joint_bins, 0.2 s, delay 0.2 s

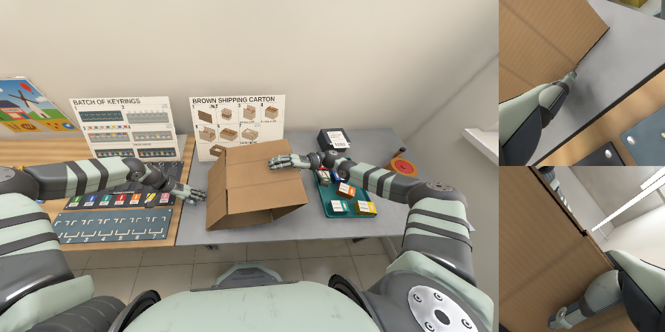R joints 74 55 72 81 -20 -66 -103, 472 -140 149, -4 79 -61, -4 61 79, 81, tips 15 -12 103, 17 89 104, 3 89 105, -11 90 102. L joints 106 47 38 98 30 -19 -120, 443 254 11, -4 24 -97, -11 96 25, 26, tips 46 -87 62, 22 -121 81, 4 -131 83, -15 -121 82. Torso joints 725. Base. Head -4 54. Camera 128 -5 669, 59 -4 -81, -7 -100 0

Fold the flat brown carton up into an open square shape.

128 128 128 128 128 128 128 255 128 128 128 128 128 128 128 128 128 128 128 128 128 128 128 128 128 128 128 81 128 128 128 128 128 128 128 128 128 128 128 128 128 128 128 128 128 128
